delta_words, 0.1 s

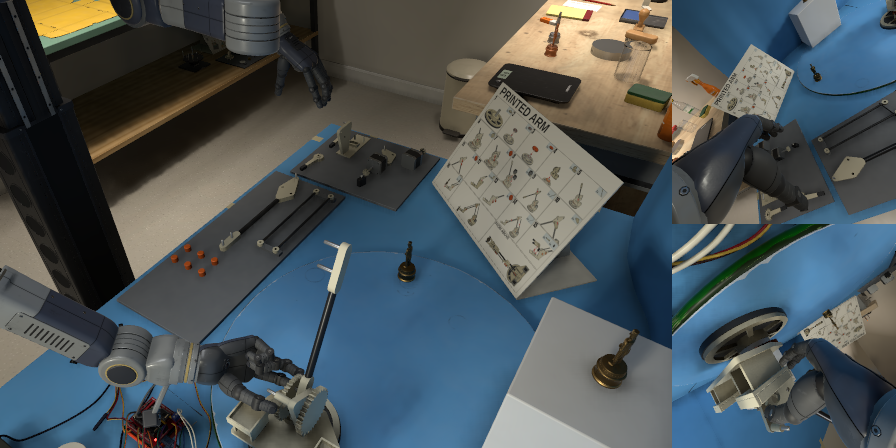R -82 705 438, 87 -2 -49, 44 48 76, 65, tips 15 5 125, 24 83 125, 6 86 125, -10 43 56, -22 42 51. L -88 564 1123, 0 100 0, -87 0 49, 96, tips 15 12 123, 21 -106 124, 4 -106 125, -13 -107 122, -28 -104 102. Base. Camera 816, 0 65 76, 100 1 0

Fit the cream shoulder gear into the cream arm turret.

R right 1 tipaway 0 close 14t501508500i499492499m500501501r500500500l500500500 L right 0 B500500500
